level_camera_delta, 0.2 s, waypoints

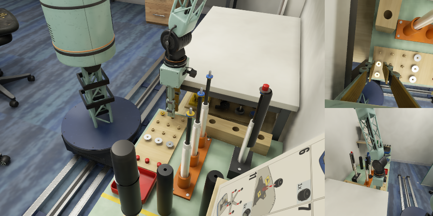R 48 736 845, 0 100 0, -39 0 -92, 32. Base. Camera 799, 0 65 76, 100 0 0

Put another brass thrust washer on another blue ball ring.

R500503500500500500500 B500500500
